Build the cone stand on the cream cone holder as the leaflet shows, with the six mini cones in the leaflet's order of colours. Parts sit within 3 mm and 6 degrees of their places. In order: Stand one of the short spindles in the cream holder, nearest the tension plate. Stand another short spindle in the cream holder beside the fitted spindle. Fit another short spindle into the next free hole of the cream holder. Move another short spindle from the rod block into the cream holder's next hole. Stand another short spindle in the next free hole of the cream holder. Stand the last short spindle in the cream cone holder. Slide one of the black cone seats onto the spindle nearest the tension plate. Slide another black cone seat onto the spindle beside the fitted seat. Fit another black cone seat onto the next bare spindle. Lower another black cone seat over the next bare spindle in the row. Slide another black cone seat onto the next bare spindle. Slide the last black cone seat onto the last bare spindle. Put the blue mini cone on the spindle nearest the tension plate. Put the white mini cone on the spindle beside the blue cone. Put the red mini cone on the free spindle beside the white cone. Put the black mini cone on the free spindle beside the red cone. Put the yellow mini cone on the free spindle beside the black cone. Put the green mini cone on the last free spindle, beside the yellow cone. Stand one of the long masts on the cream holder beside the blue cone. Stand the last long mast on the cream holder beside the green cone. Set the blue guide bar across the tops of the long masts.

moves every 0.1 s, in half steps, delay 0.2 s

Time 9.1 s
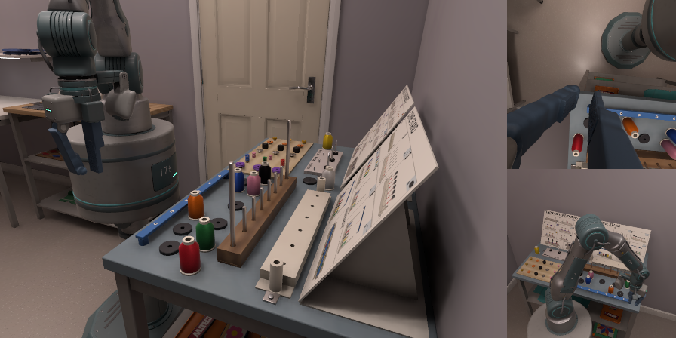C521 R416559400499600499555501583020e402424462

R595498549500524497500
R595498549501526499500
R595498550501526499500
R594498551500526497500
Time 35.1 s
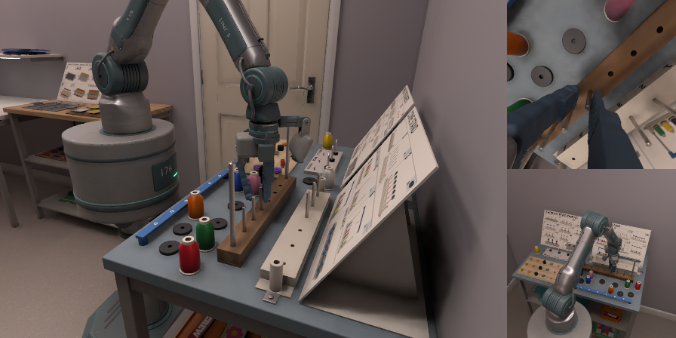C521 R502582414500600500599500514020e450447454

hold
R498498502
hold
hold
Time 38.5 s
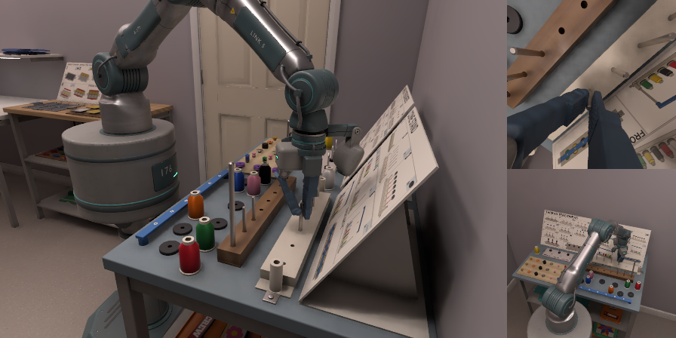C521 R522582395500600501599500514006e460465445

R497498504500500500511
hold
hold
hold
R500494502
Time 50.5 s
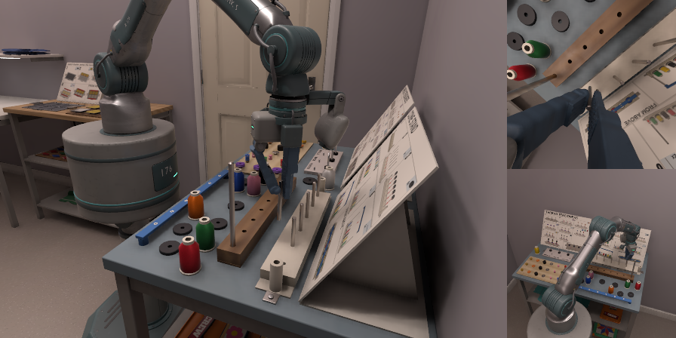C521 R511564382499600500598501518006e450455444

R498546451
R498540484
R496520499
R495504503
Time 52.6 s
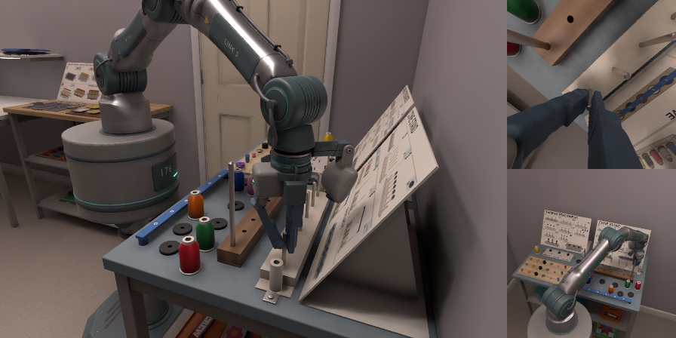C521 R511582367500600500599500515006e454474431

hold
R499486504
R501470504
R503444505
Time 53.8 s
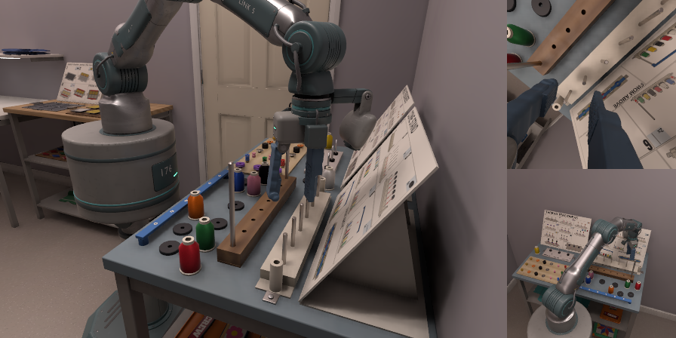C521 R522563382502600499599498513052e456462442

R559496596502502496500
R552498601503502494500
R546498604501504494500
R534496608
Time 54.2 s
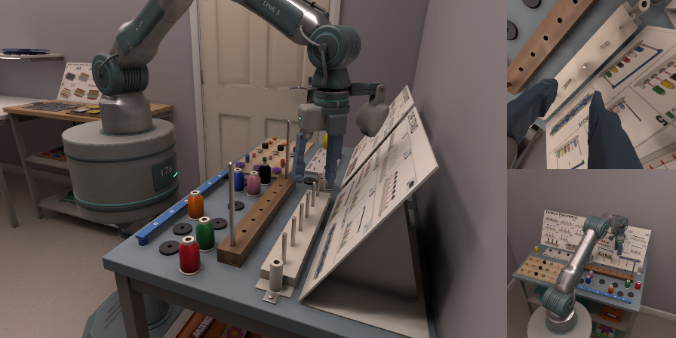C521 R536563402504600500599496512052e462460452

R523496611500502496500
R515496612501502494500
R506496613
R500496614502502496500
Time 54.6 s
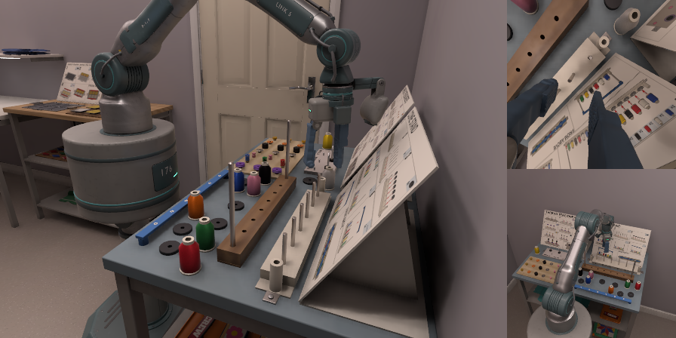C521 R545563425508600500599492509052e464455464

R498496614502502496500
R497500612500502496500
R500504612500504496500
R499526598502502496500
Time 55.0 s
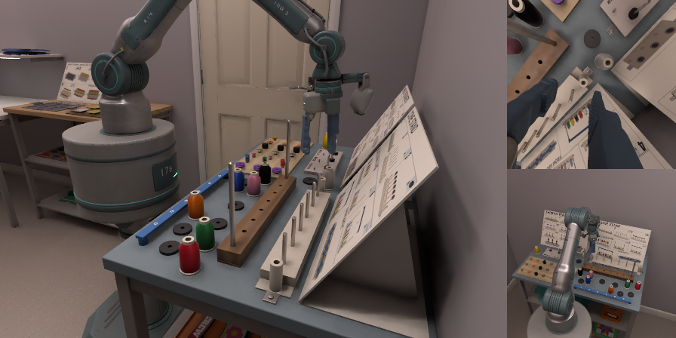C521 R546563450511599500599489508052e462448476

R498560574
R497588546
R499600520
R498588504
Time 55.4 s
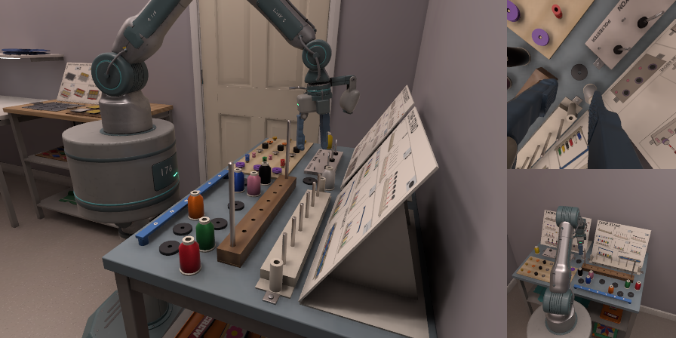C521 R546570471513599500599487506052e464447485

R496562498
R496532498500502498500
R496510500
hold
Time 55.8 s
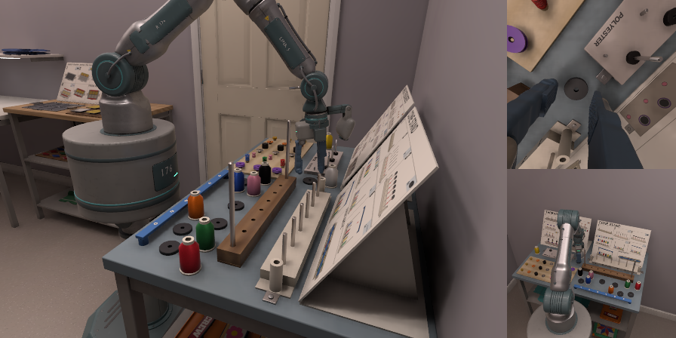C521 R546589473513599500599487507052e472456485

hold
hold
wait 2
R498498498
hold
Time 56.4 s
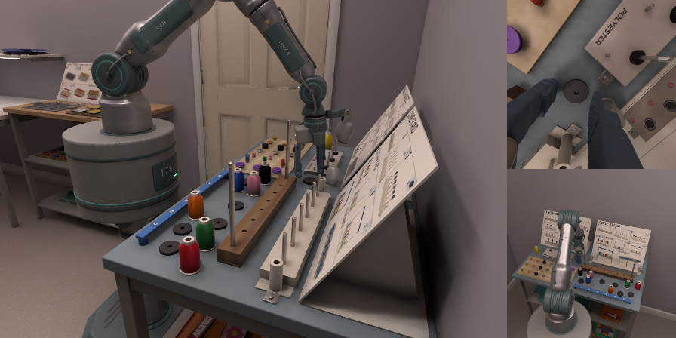C521 R546590473514599500599486506052e473457485

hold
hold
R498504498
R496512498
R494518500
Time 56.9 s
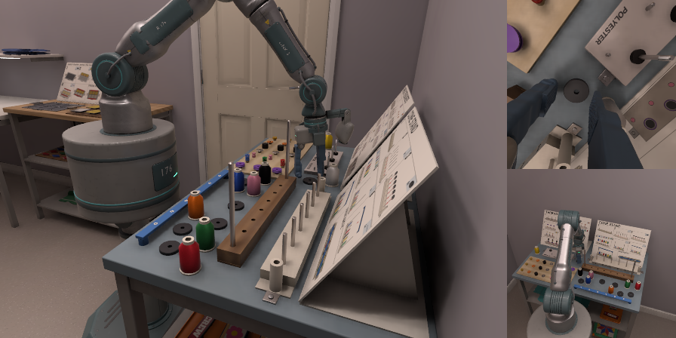C521 R546591473514599500599486506052e473457485

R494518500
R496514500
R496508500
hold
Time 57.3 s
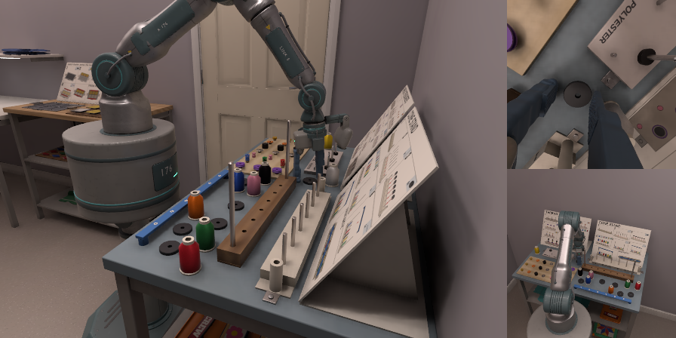C521 R545595473514599500599486506052e474459484

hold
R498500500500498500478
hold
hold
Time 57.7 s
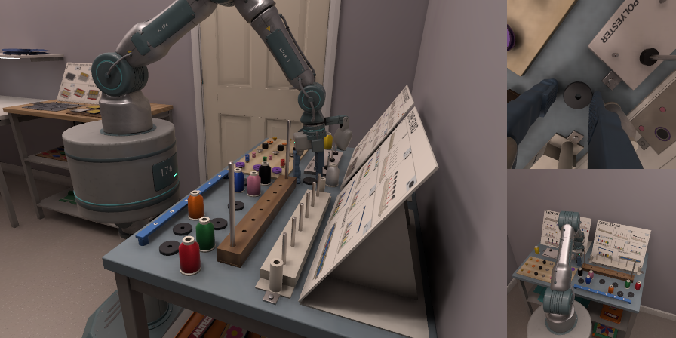C521 R545595473513599500599487506052e475460484

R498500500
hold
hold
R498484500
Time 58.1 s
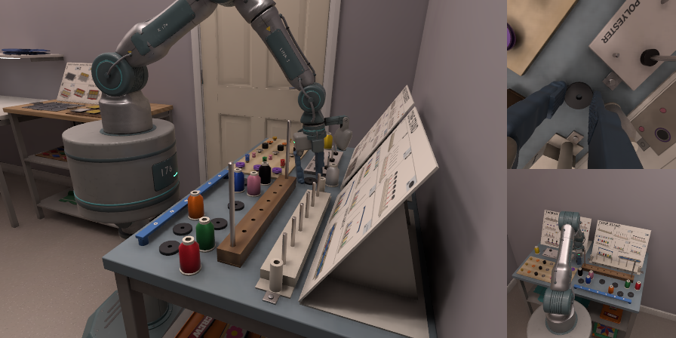C521 R545596473513599500599487506039e475460484

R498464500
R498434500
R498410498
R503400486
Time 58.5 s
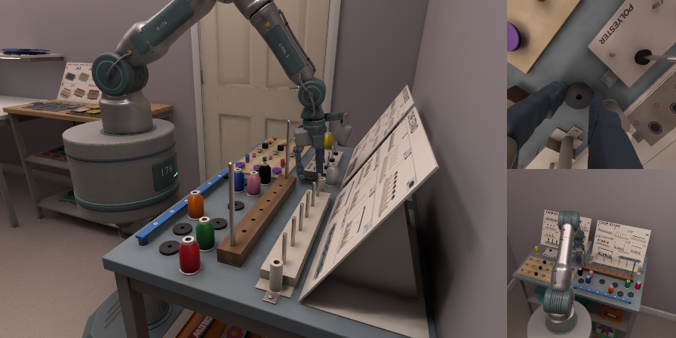C521 R545591473514599500599486507039e473458485

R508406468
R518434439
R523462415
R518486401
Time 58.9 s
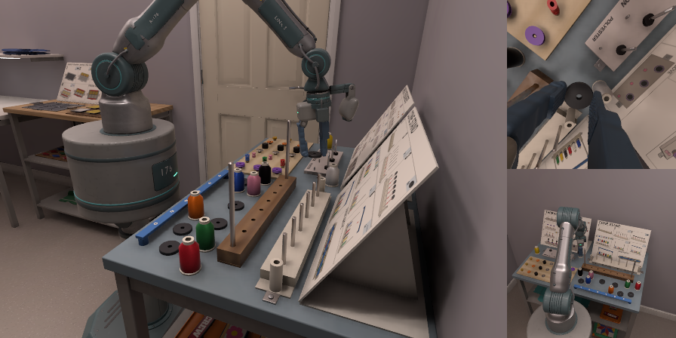C521 R547571468514599500599486506039e465448484

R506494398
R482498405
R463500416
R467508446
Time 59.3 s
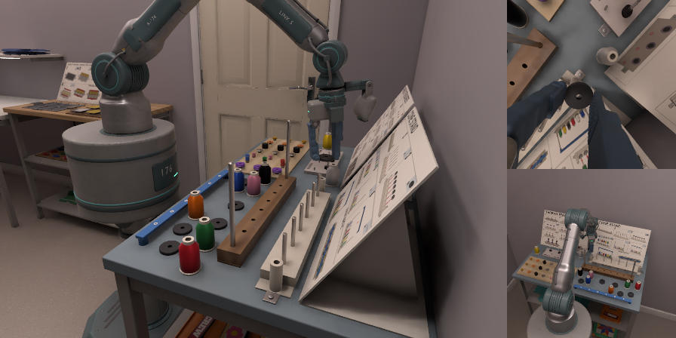C521 R550568447513599501599487506039e466452475

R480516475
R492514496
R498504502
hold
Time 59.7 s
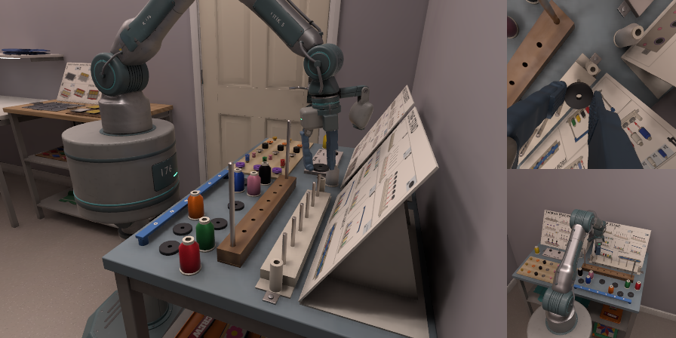C521 R544571436513599500599487506039e464452468

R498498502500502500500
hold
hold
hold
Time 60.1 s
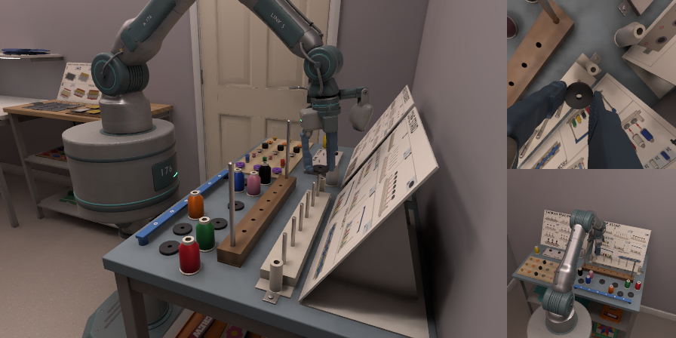C521 R544571437513599500599487506039e464452468

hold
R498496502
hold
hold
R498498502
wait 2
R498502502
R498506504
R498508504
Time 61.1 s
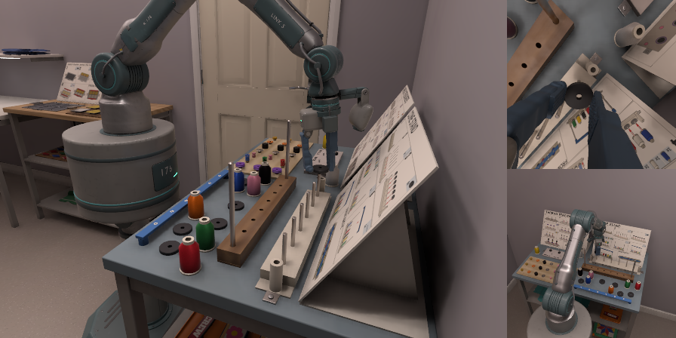C521 R544571437513599500599487506039e464452468

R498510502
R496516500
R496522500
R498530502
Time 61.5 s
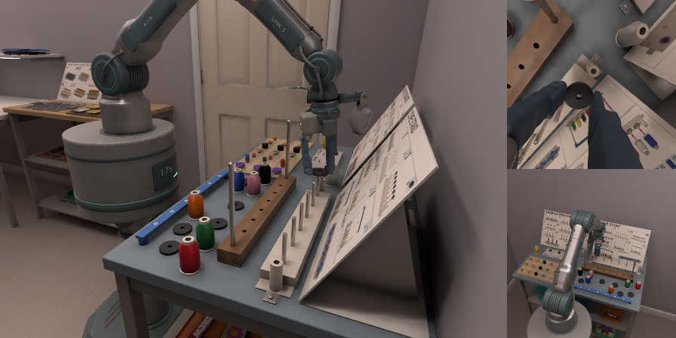C521 R544574437513599500599487506039e465453468

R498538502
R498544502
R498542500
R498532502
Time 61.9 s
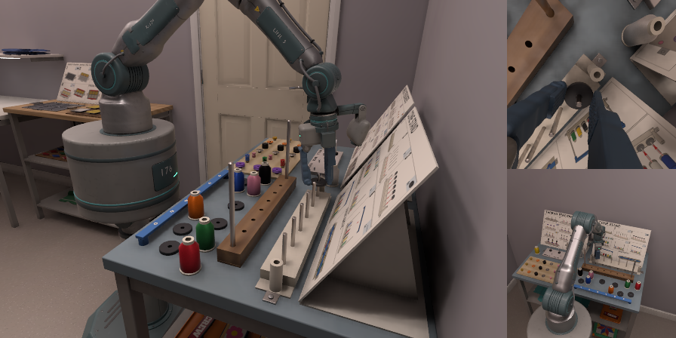C521 R544582437513599500599487506039e467457467

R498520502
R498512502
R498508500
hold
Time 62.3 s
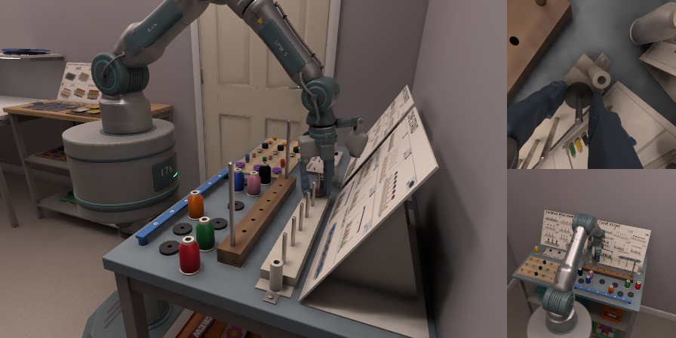C521 R544589437513599500599487506039e470461466

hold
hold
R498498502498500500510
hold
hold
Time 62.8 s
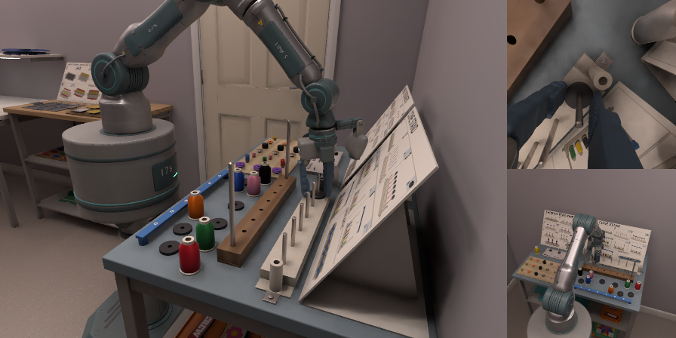C521 R544589437513599500599487506039e470462465

hold
hold
R500490502
R502474502
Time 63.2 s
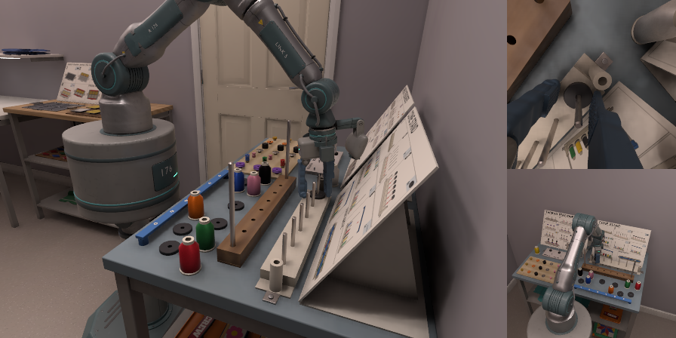C521 R544589437513599499599487506049e470461466

R502442500
R500414500500500500503
R496398502
R488396501500502500500
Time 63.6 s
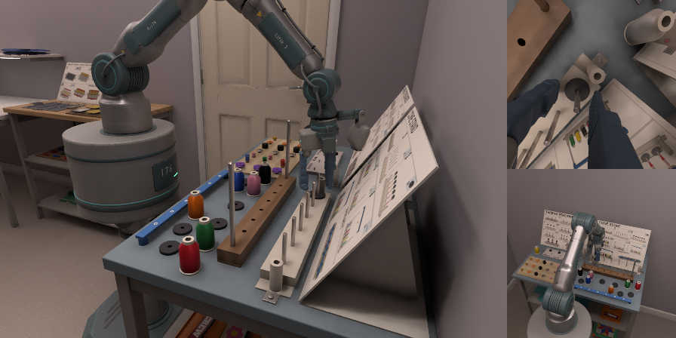C521 R544581437513599499599487506049e469458467

R462422504500512500500
R428462507500528500500
R406488517502536500500
R403496529502536500500
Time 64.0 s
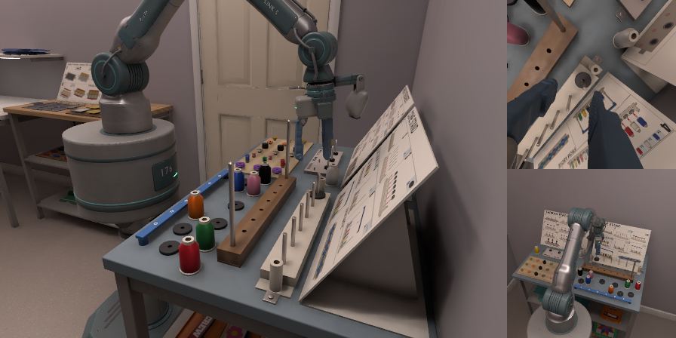C521 R538563437513599498599486499052e459447470

R414498535500536500500
R430498538500536502500
R437498544501536502500
R435498552501536502500
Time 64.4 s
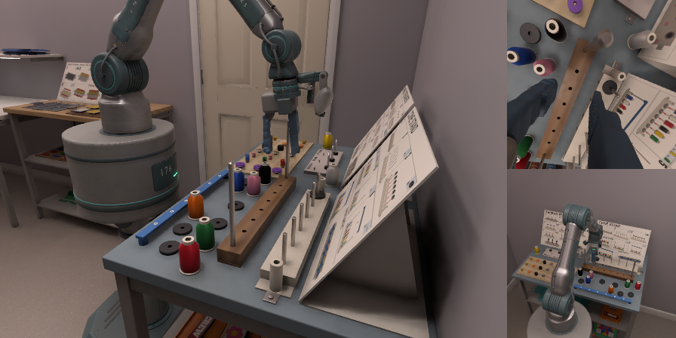C521 R519563443514599495595485472052e447436475

R431498557501538502500
R430498560501538502500
R437504554500538500500
R445512546500536500500
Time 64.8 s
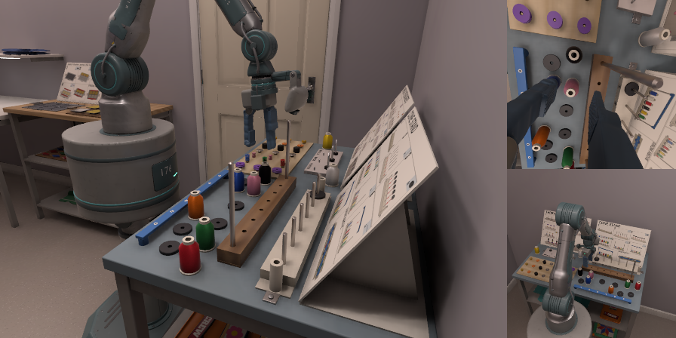C521 R505563455512599492583486446052e439429481

R455538537501526502500
R465570530501514501500
R479592519
R490598507
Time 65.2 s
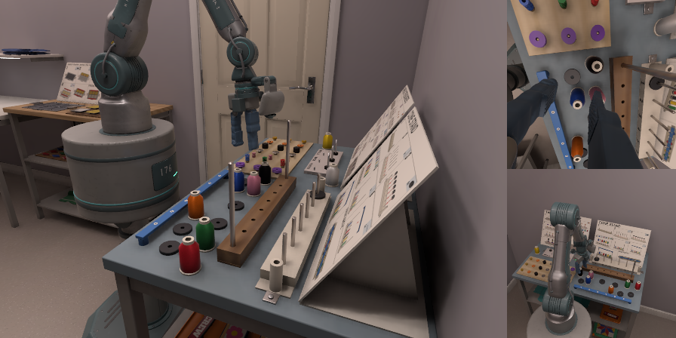C521 R494569464510599490569486429052e435427486

R496580502
R496554502
R497526503
hold
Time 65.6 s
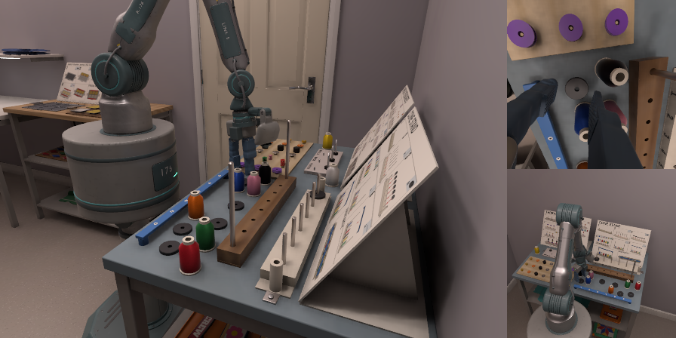C521 R493588466509599490568486428052e450436483

hold
hold
hold
R499498499
hold
